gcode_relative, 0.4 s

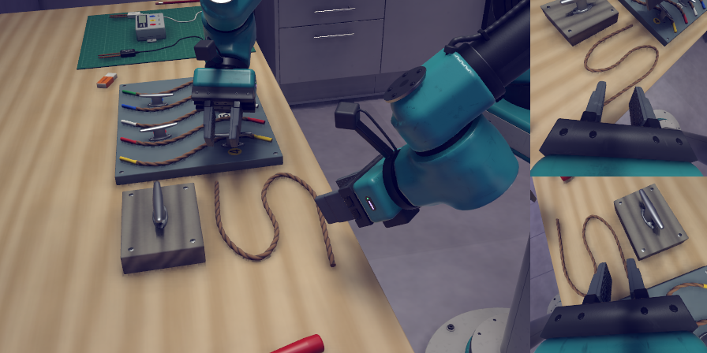R 767 -105 943, 39 64 -66, 87 -50 3, 27. L 697 128 943, 33 -73 -59, -90 -43 3, 39. Camera 1045 661 1383, -35 -77 -54, -90 43 -3

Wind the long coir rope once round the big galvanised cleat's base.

T1 G91 G1 X10.1 Y7.5 Z-10.4 A-0.1 B1.8 C-2.1 S26.8
T2 G91 G1 X0.8 Y-4.7 Z-11.2 A0.9 B-0.5 C-4.6 S38.7
